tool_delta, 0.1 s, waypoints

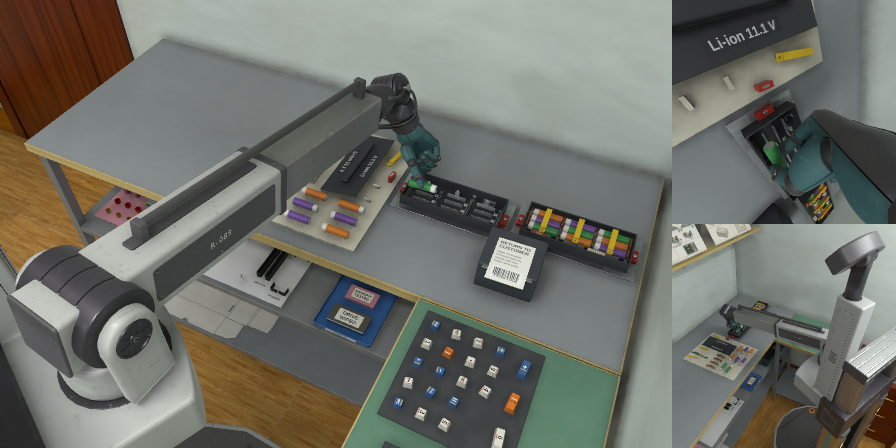R 177 960 1016, 24 64 -73, 40 62 68, 0, tips 16 34 122, 16 61 122, 7 33 70, -8 28 65, -17 30 56. Base. Camera 1030, -2 73 68, 100 2 0

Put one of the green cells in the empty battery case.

R505507507500500500500t501514495i501488497m500500501r500500499l501500501 B499500500
